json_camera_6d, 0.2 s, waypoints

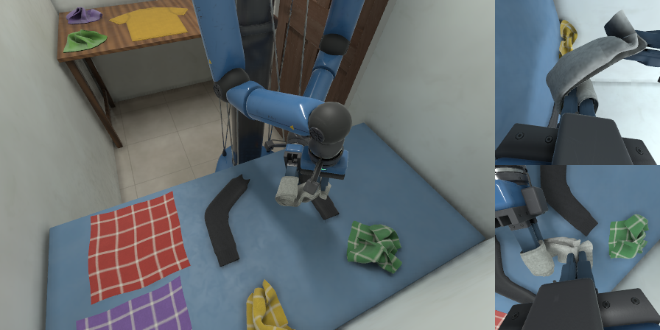R 186 48 621, 17 55 82, 95 14 -29, 6. L 116 65 688, -27 83 -49, -22 -55 -81, 6. Base. Camera 1444, 2 -61 -79
{"right": {"position": [0.186, 0.048, 0.621], "rotation": [0.278, -0.821, 0.499, 0.946, 0.142, -0.293], "gripper": 0.006}, "left": {"position": [0.116, 0.065, 0.688], "rotation": [0.936, 0.111, -0.335, -0.225, -0.545, -0.807], "gripper": 0.006}, "base": [0.000, 0.000, 0.000]}

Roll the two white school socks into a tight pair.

{"right": {"position": [0.183, 0.034, 0.606], "rotation": [0.260, -0.823, 0.505, 0.931, 0.076, -0.356], "gripper": 0.007}, "left": {"position": [0.127, 0.063, 0.681], "rotation": [0.910, 0.029, -0.414, -0.326, -0.565, -0.758], "gripper": 0.000}, "base": [0.000, 0.000, -0.001]}
